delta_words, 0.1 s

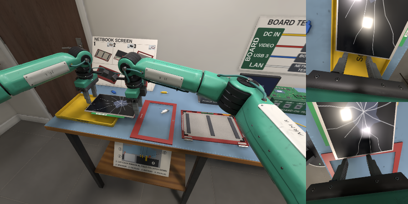R -65 397 464, 8 100 -2, 18 0 98, 47. L -308 397 543, -6 100 1, -18 0 -98, 47. Base. Head 0 38. Camera 1312, 0 61 79, 100 0 0

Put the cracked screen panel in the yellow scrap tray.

R left 60 up 3 away 11 tipaway 1 tipleft 1 close 1 L left 48 up 2 away 10 tipright 1 close 1
